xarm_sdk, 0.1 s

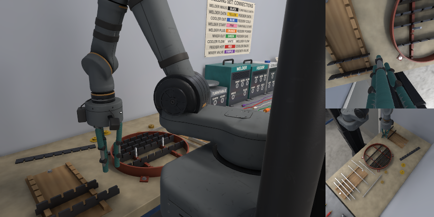R 422 138 85, 0 0 -100, 51 -86 1, 29. Base. Camera -122 402 440, 72 -63 -30, -66 -75 -1
arm.set_servo_cartesian([421.7, 137.8, 85.3, 179.7, -0.1, 30.5])
arm.set_gripper_position(191)
base.move(0.0, 0.0, 0.0)

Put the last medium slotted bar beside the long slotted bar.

arm.set_servo_cartesian([400.1, 187.3, 85.3, 180.1, -0.1, 30.6])
base.move(0.0, -0.2, 0.0)
